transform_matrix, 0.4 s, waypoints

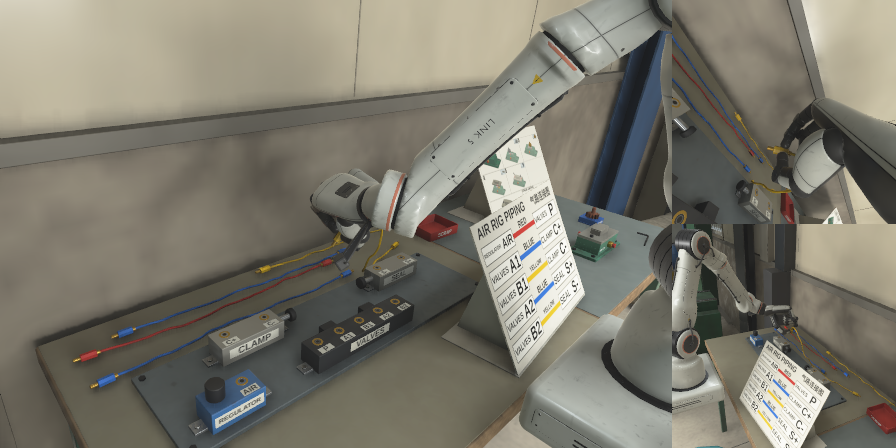R 623 126 209, 36 -52 -78, 93 10 36, 0, tips 25 51 154, 27 79 156, 8 57 91, -14 58 81, -31 58 73. Base. Camera 6 741 627, 65 -63 -42, -68 -73 5
matrix: 0.111 0.927 0.357 0.623 0.851 0.097 -0.516 0.126 -0.514 0.361 -0.778 0.209; gripper: 0.000; thumb: 0.025 0.051 0.154; index: 0.027 0.079 0.156; middle: 0.008 0.057 0.091; ring: -0.014 0.058 0.081; little: -0.031 0.058 0.073
base: 0.000 0.000 0.000

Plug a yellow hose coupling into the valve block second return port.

matrix: 0.074 0.988 0.135 0.566 0.649 0.055 -0.759 0.059 -0.757 0.144 -0.637 0.186; thumb: 0.028 0.073 0.143; index: 0.030 0.059 0.144; middle: 0.007 0.057 0.090; ring: -0.015 0.058 0.081; little: -0.030 0.058 0.073
